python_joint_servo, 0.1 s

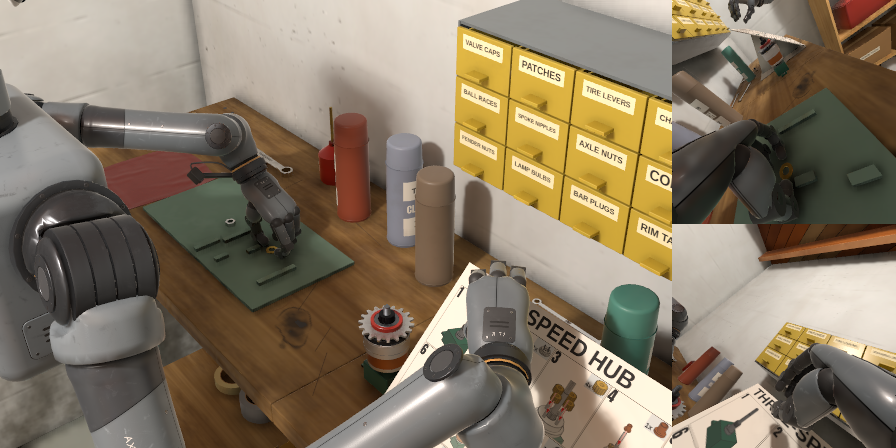R joints -10 22 41 120 109 -71 -56, 472 -359 1131, 62 55 -56, 40 39 83, 12, tips 17 32 124, 25 61 124, 6 61 124, -14 61 121. L joints 25 61 -41 107 88 -57 -46, 504 187 907, 0 0 -100, -20 98 0, 15, tips 17 -24 107, 26 -68 109, 6 -44 75, -13 -40 66. Torso joints 754. Base. Camera -139 -918 1780, 48 68 -54, 80 -60 -5
right.servo_j([-0.182, 0.381, 0.710, 2.099, 1.903, -1.243, -0.984])
right.gripper.move(0.012)
right.move_thumb(0.017, 0.032, 0.124)
right.move_index(0.025, 0.061, 0.124)
right.move_middle(0.006, 0.061, 0.124)
right.move_ring(-0.014, 0.061, 0.121)
left.servo_j([0.442, 1.060, -0.713, 1.875, 1.527, -0.990, -0.796])
left.gripper.move(0.015)
left.move_thumb(0.017, -0.024, 0.107)
left.move_index(0.026, -0.068, 0.109)
left.move_middle(0.006, -0.044, 0.075)
left.move_ring(-0.013, -0.040, 0.066)
torso.move(0.754)
base.move(0.000, 0.000, 0.000)

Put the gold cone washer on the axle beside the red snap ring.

right.move_thumb(0.017, 0.032, 0.123)
right.move_index(0.025, 0.061, 0.125)
right.move_middle(0.006, 0.061, 0.125)
left.gripper.move(0.008)
left.move_thumb(0.017, -0.029, 0.107)
left.move_index(0.026, -0.063, 0.109)
left.move_middle(0.006, -0.044, 0.074)
left.move_ring(-0.013, -0.041, 0.067)
